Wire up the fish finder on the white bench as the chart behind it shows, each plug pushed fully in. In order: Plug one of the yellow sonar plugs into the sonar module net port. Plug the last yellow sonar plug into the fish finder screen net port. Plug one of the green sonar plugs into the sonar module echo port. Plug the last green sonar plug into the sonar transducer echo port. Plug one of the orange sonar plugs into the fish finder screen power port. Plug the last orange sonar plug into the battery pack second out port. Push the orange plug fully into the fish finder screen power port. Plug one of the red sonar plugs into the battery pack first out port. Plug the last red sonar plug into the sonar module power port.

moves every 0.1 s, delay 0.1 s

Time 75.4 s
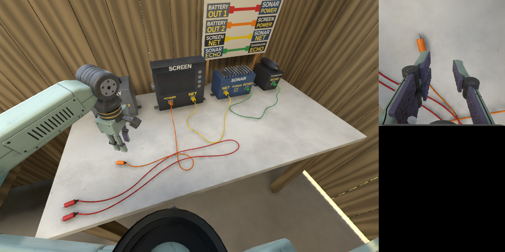C547 R436605328491600502516499599032e404555248 E483547

R489511482499488499500
R494507491499493500500
hold
hold
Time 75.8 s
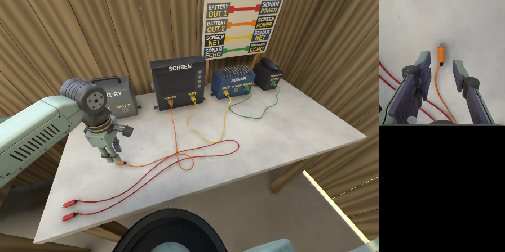C547 R431609321493600500501500600032e403557237 E483547

hold
R502504500
R503509499
R505517499
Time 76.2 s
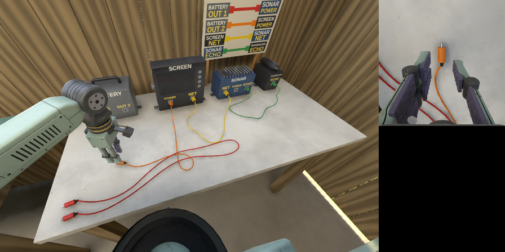C547 R432611321493600500501500600032e403558237 E483547

R506523499
R505524500
R503520500500499499500
R501513500
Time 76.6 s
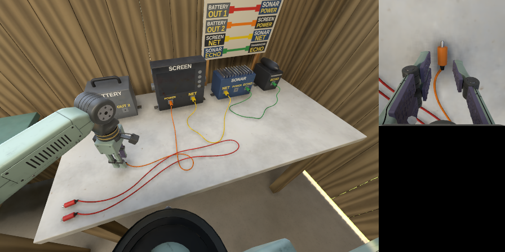C547 R434620321493600500501500600032e403562238 E483547

R500507500500500500500
hold
hold
R500500500500500500468
hold
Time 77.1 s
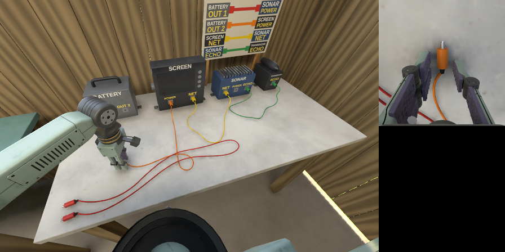C547 R434621321493600500501500600032e402563238 E483547

hold
hold
hold
hold
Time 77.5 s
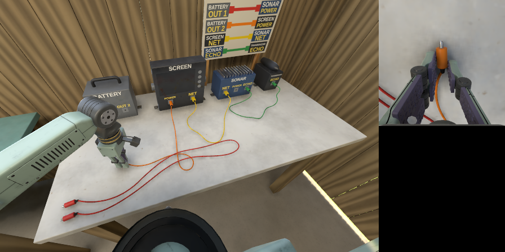C547 R434621321493600500501500600014e402563238 E483547

hold
hold
R500499500
R500492500
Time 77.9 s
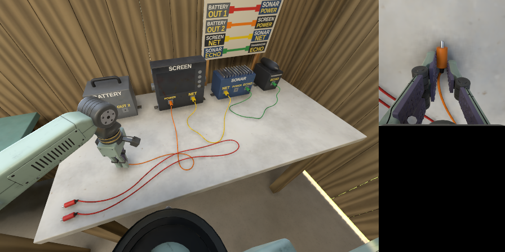C547 R434621321493600500501500600014e402563238 E483547

R500483500
R500479500
R500480500
R500487500
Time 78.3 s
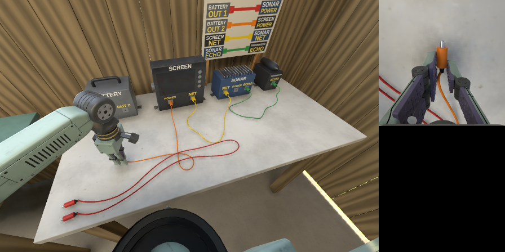C547 R434616321493600500501500600013e403560238 E483547

Re499503500
hold
hold
R499496503500502500500
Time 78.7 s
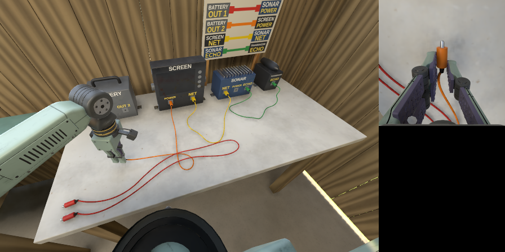C547 R434613321493600500501500600013e403560238 E483547

R498490507500505500500
R496484518500514500500
R494482530500524500500
R492484546500536501500
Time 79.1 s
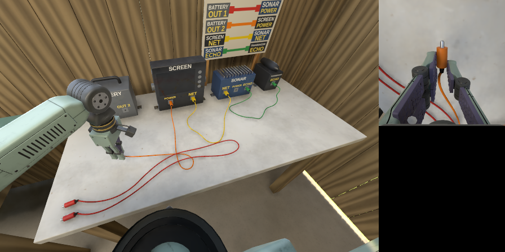C547 R433609324493600501510500600013e403559241 E483547

R490490556501544501500
R489498561501547501500
R488505560501547500500
R489512554502542501500
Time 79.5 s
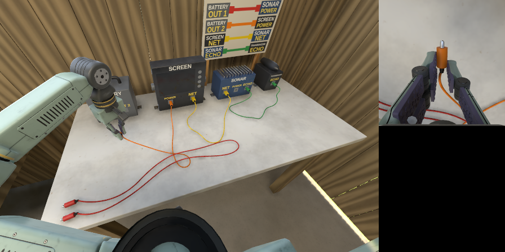C547 R429604346495600504563500578013e404560259 E483547

R490515546502535501500
R492514532502524501500
R494510520501514501500
R497506509501507501500
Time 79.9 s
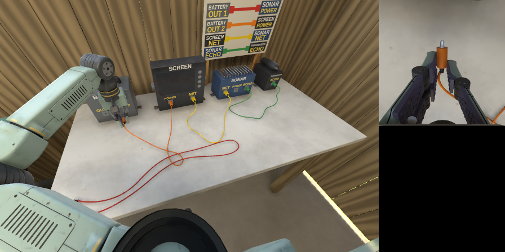C547 R425609364497600507592500538013e407564274 E483547

hold
hold
hold
R499500506
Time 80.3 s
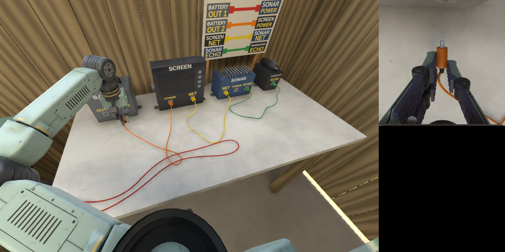C547 R425611367497600508595500532013e407565275 E483547

R497500512500501500500
R495501520500502500500
R494501524501502500500
R494500521
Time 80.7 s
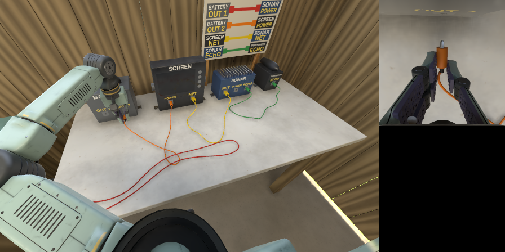C547 R423611373498600507595500530013e410565282 E483547

R495500517
R496500513
R497500512
R497500511
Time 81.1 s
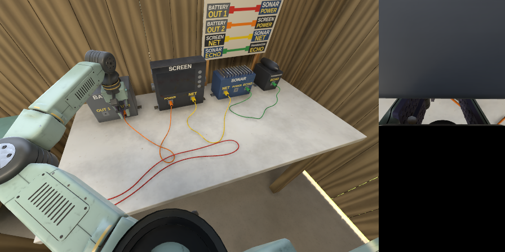C547 R421611379498600507595500530013e412565286 E483547

R497500511
R498500506
R499501504
R500501502
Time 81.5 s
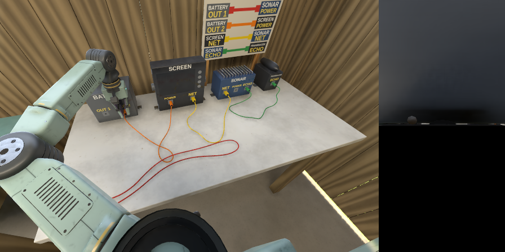C547 R421611380498600506595500530013e413564288 E483547

R500501500
R500500500501501500500
R500500500
hold
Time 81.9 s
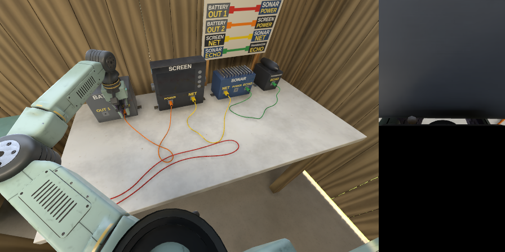C547 R421611380498600507595500530013e412564287 E483547

hold
R500500500501500500518
hold
hold
hold
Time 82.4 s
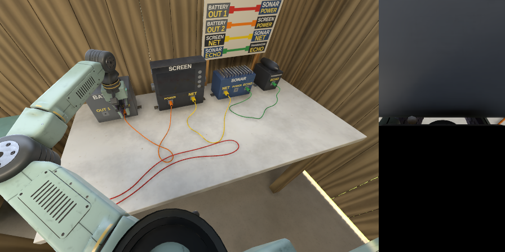C547 R421611380498600508595500530013e412565286 E483547

hold
hold
hold
hold
hold
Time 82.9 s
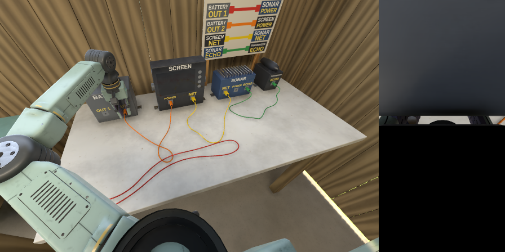C547 R421611380498600508596500530031e412565286 E483547

hold
R501498499
R501494497
R503486495
R507478492
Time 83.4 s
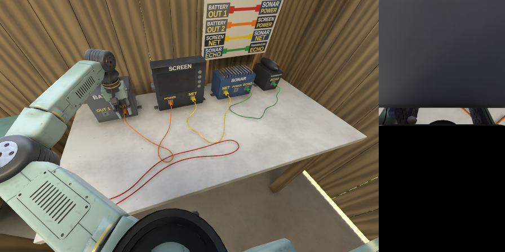C547 R421609379498600508596500530032e412563285 E483547

R517476494
R530480500501500501500
R543488507502500501500
R551493511503500501500
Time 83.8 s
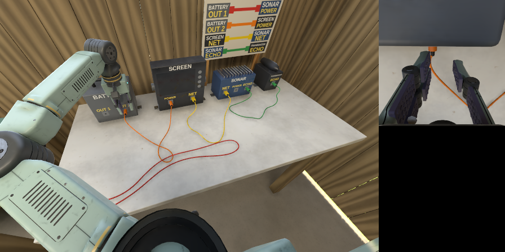C547 R430601378497599510595500530032e413559287 E483547

R555496514503501500500
R557498515503501500500
R556500514503500501500
R557500514503500501500
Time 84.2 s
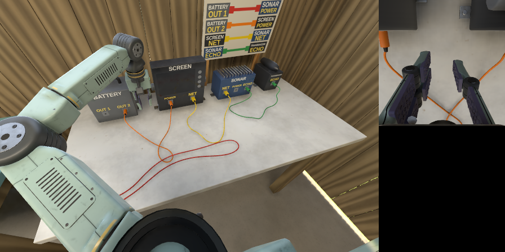C547 R450599383496599513596500529032e417557293 E483547

R551502515503500501500
R543505517503500500500e520503525
R532506517
R518506514502500500500
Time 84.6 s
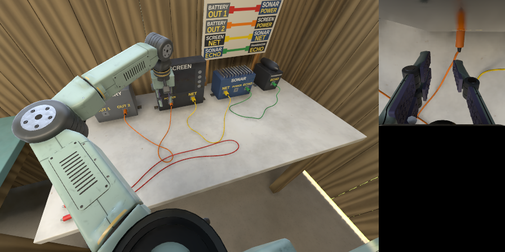C547 R473601390494598518596500529032e428557306 E483547

R506504509
R501502504
hold
hold
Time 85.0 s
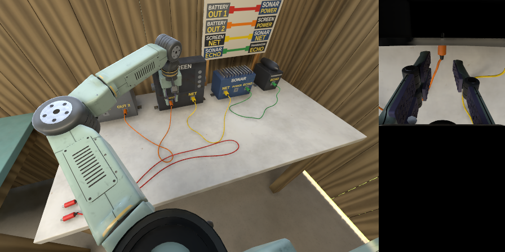C547 R476602393494598519596500529032e429557308 E483547

hold
R499505501
R499511503501500500500
R499517504502500501500
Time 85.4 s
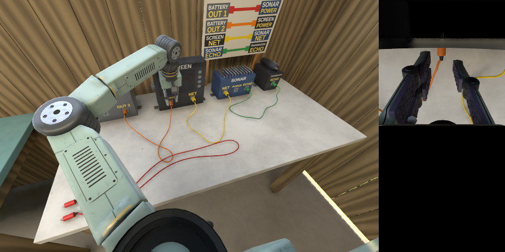C547 R476604394494598520596500529032e429558308 E483547

R499519505
R500514503501500500500
R500509502
hold
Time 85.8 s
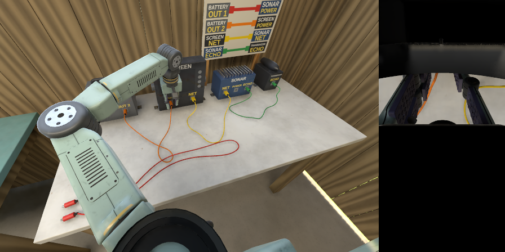C547 R476610395493598521596500529032e429561308 E483547

R500501500
R500500500500500500468
hold
hold
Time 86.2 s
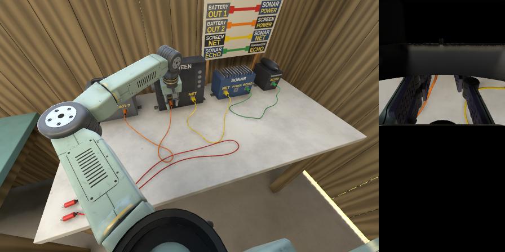C547 R476610395493598521596500529030e429561308 E483547

hold
hold
hold
hold
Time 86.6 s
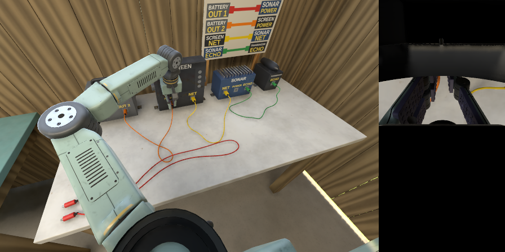C547 R476610395493598521596500529013e429561308 E483547

hold
hold
R499503502500500500500
R499502504
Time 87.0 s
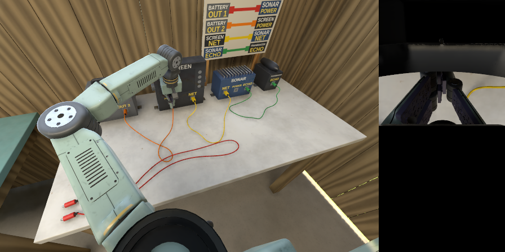C547 R475610395493597521596500529000e429561308 E483547

R499502504
hold
hold
R500500500
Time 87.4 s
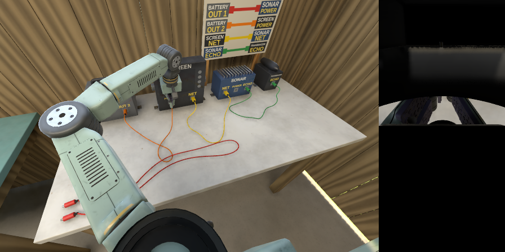C547 R475610396494597521596500529000e429561309 E483547

hold
hold
hold
hold
R500499500500500500532
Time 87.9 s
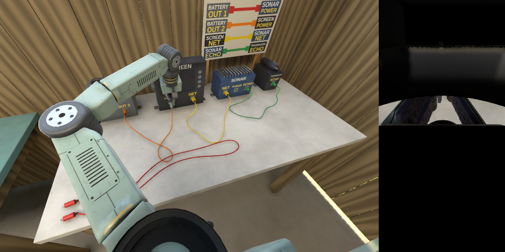C547 R475610396493597521596500529000e429561309 E483547

R500497499
R500493498
R501491498
R501492498
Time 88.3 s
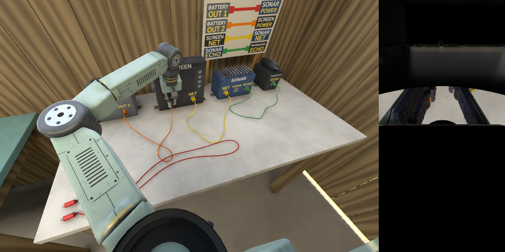C547 R475608396494597522596500529017e429560308 E483547

R500495499
hold
R500499500
hold
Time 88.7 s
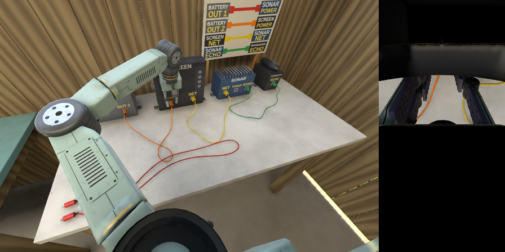C547 R476606395494597521596500529032e429559308 E483547

hold
R500504500
R500508500
R499513500499500500500
R499515501
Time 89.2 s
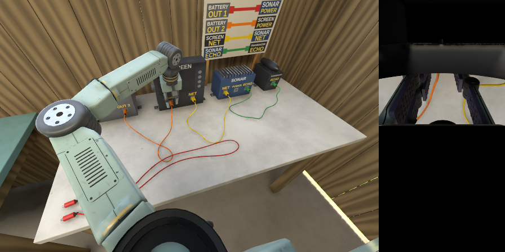C547 R476609395493598521596500529032e429560308 E483547

R500512501
R500507500
hold
hold
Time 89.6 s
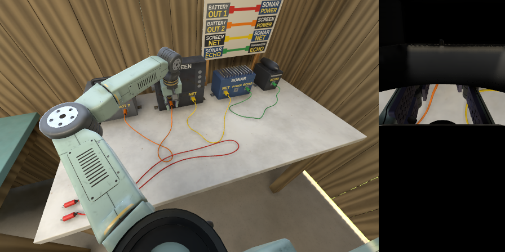C547 R475612395493598521596500529032e429562309 E483547

hold
R500500500500500500468
hold
hold
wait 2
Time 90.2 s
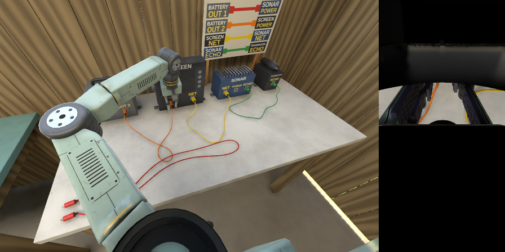C547 R475612395493598521596500529015e429562308 E483547

hold
hold
hold
hold
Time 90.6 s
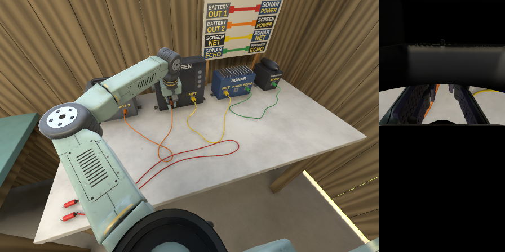C547 R475612395493598521596500530013e429562309 E483547

hold
R501502501
R500504502
R500508503
R499512505
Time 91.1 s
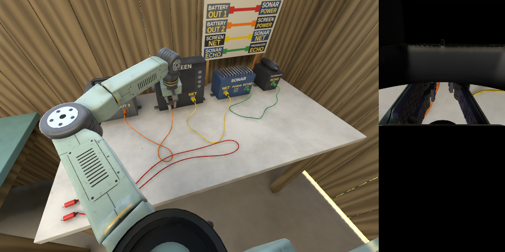C547 R475613396493598521596500530013e429562309 E483547

R499515506
R498517507
R498517508
R499515506
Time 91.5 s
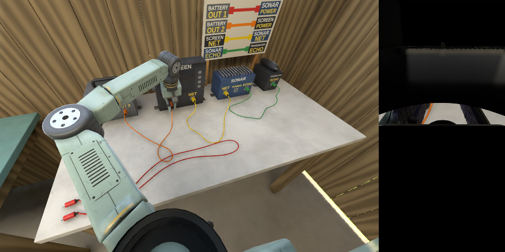C547 R475616397493598521596500530014e429564310 E483547

R500512504
R501510501
R501509499
R502509497
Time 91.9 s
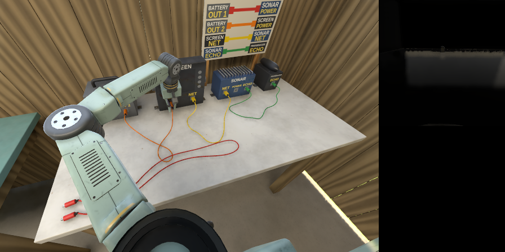C547 R475617397493597522595500530013e429564309 E483547

hold
hold
R501507498
R501504498
R501501499
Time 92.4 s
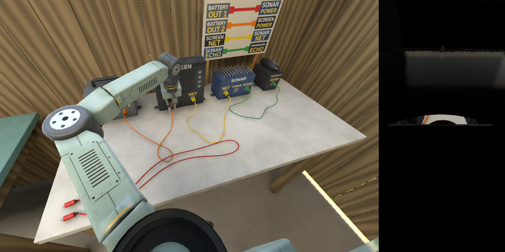C547 R475617397493597522596500530013e429564309 E483547

R501497499
R501495500
R501493500
hold
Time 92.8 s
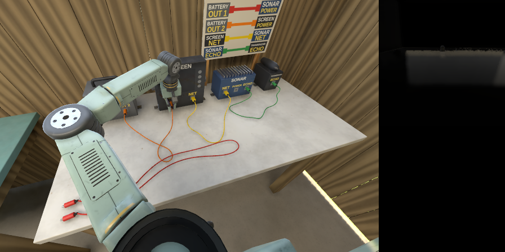C547 R475616397494598520596500530013e429563309 E483547

hold
hold
hold
R501499501
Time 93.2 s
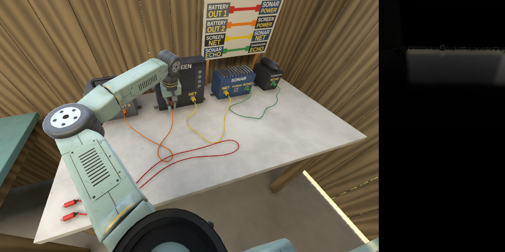C547 R475615396494598520596500530013e429563309 E483547

R501500501501501500515
hold
hold
hold
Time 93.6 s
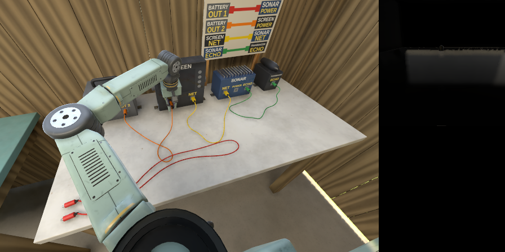C547 R475615397494598520596500529024e429563309 E483547

hold
hold
hold
R500497499
R500494498
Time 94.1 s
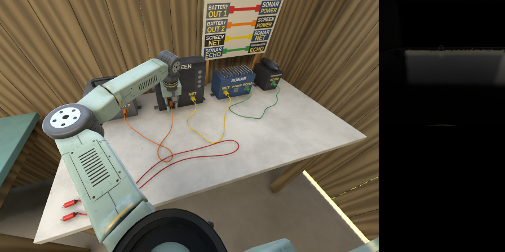C547 R475615397494598521596500529028e429563309 E483547

R500493498
R501494498
R501496498
R500498499
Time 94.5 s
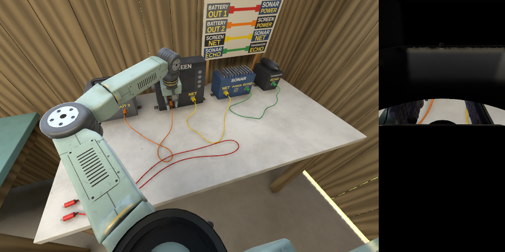C547 R475612396494598521596500529028e429562309 E483547

hold
hold
R500501499502500500500
R501501497504500501500
R500500497504500501500
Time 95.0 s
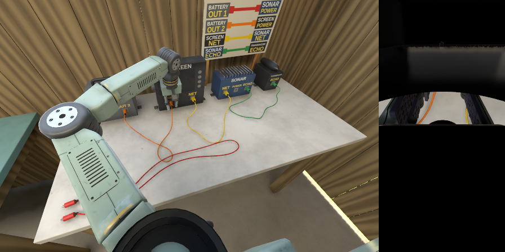C547 R475613395494597522596500529028e428562307 E483547

hold
hold
hold
R501500500500500500472
hold
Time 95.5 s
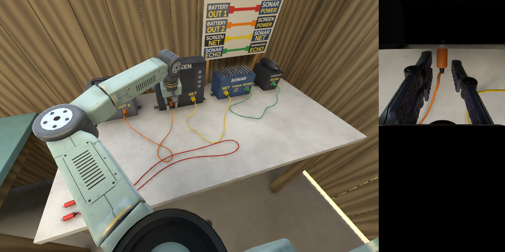C547 R475612395493597525596500529028e427562307 E483547

R500500500
hold
hold
hold
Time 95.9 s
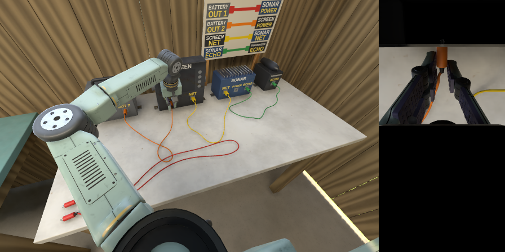C547 R475612395493597525596500529014e427562307 E483547

hold
hold
R500500501499500500500
R500500502498500499500
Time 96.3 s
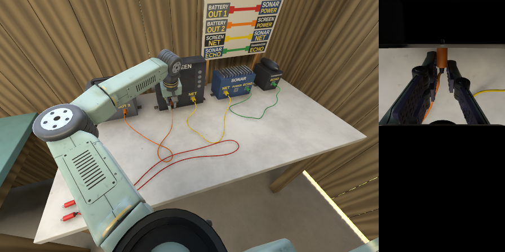C547 R475612395493597525596500529013e427561307 E483547

R499499505497500499500
R498500508498500499500
R497500509499500500500
R498500508
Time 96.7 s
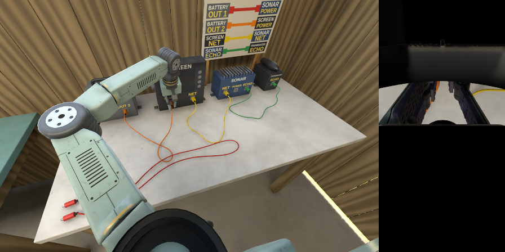C547 R475612396494598520596500529013e429562309 E483547

R498501507
R499501505
R499501503
R500501501
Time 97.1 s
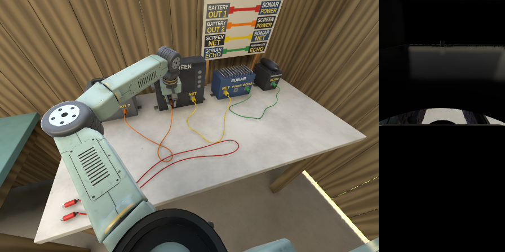C547 R475612396494598519596500530013e429561309 E483547

R500501500
hold
hold
R500500501500500500519
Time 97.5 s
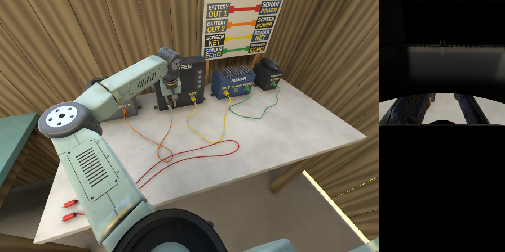C547 R475612396493598521596500529013e429561308 E483547

hold
hold
hold
hold
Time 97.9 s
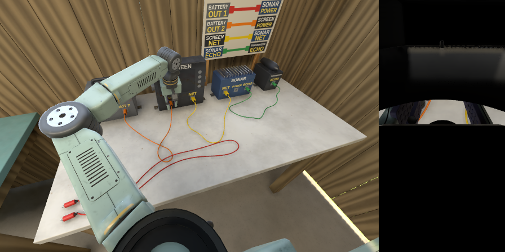C547 R475612396494598521596500529032e429561309 E483547

hold
hold
R500496498
R501492495
R500484490500499500500
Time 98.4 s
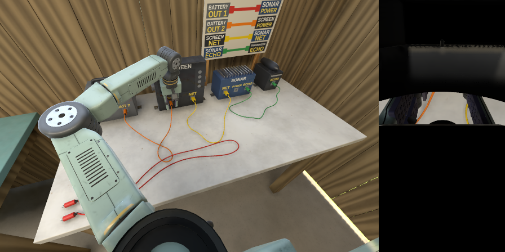C547 R475611395493598521596500529032e429560308 E483547

R498479484500497500500
R492478474499493499500
R485482464498488499500
R476488457498483499500e476494468
